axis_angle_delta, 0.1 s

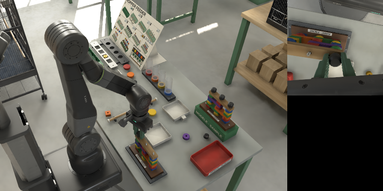R 293 -51 136, 0 -1 -100, -29 96 -1, 24. Base. Camera -89 -707 1143, 37 60 -71, 86 -51 1

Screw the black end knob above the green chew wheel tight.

position: 0.0 0.1 0.0; rotation: 0.55 -0.32 0.77 0.4; gripper: 3.5
base: 0.0 0.0 0.0
